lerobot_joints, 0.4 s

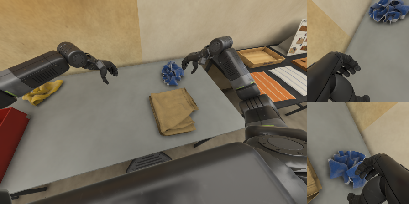R joints 42 51 -20 91 63 -77 -21, 541 -373 167, 7 -12 -99, 84 54 0, 43, tips 15 19 124, 21 76 125, 4 77 125, -12 78 121, -28 80 109. L joints 87 38 -87 90 77 -55 16, 565 103 183, 0 0 -100, -78 63 0, 58, tips 15 -10 124, 21 -83 125, 4 -83 125, -13 -83 122, -27 -86 109. Torso joints 316. Base. Head -14 54. Camera 75 -19 595, 54 -14 -83, -25 -97 1
{"right_j1.pos": 42.2, "right_j2.pos": 50.6, "right_j3.pos": -20.0, "right_j4.pos": 90.8, "right_j5.pos": 63.4, "right_j6.pos": -77.3, "right_j7.pos": -20.5, "right_grip.pos": 44, "right_thumb_x.pos": 15.0, "right_thumb_y.pos": 19.0, "right_thumb_z.pos": 124.1, "right_index_x.pos": 20.6, "right_index_y.pos": 76.3, "right_index_z.pos": 125.2, "right_middle_x.pos": 4.3, "right_middle_y.pos": 76.8, "right_middle_z.pos": 125.0, "right_ring_x.pos": -12.2, "right_ring_y.pos": 78.5, "right_ring_z.pos": 121.3, "right_little_x.pos": -27.8, "right_little_y.pos": 80.5, "right_little_z.pos": 108.8, "left_j1.pos": 87.2, "left_j2.pos": 37.6, "left_j3.pos": -86.9, "left_j4.pos": 89.6, "left_j5.pos": 77.0, "left_j6.pos": -54.5, "left_j7.pos": 16.1, "left_grip.pos": 60, "left_thumb_x.pos": 14.9, "left_thumb_y.pos": -10.3, "left_thumb_z.pos": 124.0, "left_index_x.pos": 21.2, "left_index_y.pos": -82.6, "left_index_z.pos": 125.2, "left_middle_x.pos": 4.1, "left_middle_y.pos": -83.1, "left_middle_z.pos": 125.1, "left_ring_x.pos": -12.8, "left_ring_y.pos": -83.0, "left_ring_z.pos": 121.9, "left_little_x.pos": -27.5, "left_little_y.pos": -85.6, "left_little_z.pos": 109.4, "t1.pos": 315.9, "forward.pos": 0.0, "left.pos": 0.0, "turn_left.pos": 0.0, "pan.pos": -14.3, "tilt.pos": 54.4}

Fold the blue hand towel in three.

{"right_j1.pos": 49.0, "right_j2.pos": 44.8, "right_j3.pos": -25.1, "right_j4.pos": 78.1, "right_j5.pos": 65.7, "right_j6.pos": -75.5, "right_j7.pos": -42.1, "right_grip.pos": 49, "right_thumb_x.pos": 14.9, "right_thumb_y.pos": 15.9, "right_thumb_z.pos": 124.0, "right_index_x.pos": 20.6, "right_index_y.pos": 77.9, "right_index_z.pos": 125.2, "right_middle_x.pos": 4.2, "right_middle_y.pos": 76.7, "right_middle_z.pos": 125.0, "right_ring_x.pos": -12.2, "right_ring_y.pos": 78.3, "right_ring_z.pos": 121.3, "right_little_x.pos": -27.7, "right_little_y.pos": 80.8, "right_little_z.pos": 108.8, "left_j1.pos": 87.2, "left_j2.pos": 37.6, "left_j3.pos": -86.9, "left_j4.pos": 89.6, "left_j5.pos": 77.0, "left_j6.pos": -54.5, "left_j7.pos": 16.2, "left_grip.pos": 60, "left_thumb_x.pos": 14.9, "left_thumb_y.pos": -10.2, "left_thumb_z.pos": 124.1, "left_index_x.pos": 21.2, "left_index_y.pos": -83.3, "left_index_z.pos": 125.0, "left_middle_x.pos": 3.7, "left_middle_y.pos": -83.8, "left_middle_z.pos": 125.5, "left_ring_x.pos": -12.7, "left_ring_y.pos": -83.0, "left_ring_z.pos": 121.8, "left_little_x.pos": -27.9, "left_little_y.pos": -85.2, "left_little_z.pos": 109.0, "t1.pos": 315.9, "forward.pos": -0.2, "left.pos": -0.2, "turn_left.pos": 0.0, "pan.pos": -14.3, "tilt.pos": 54.4}
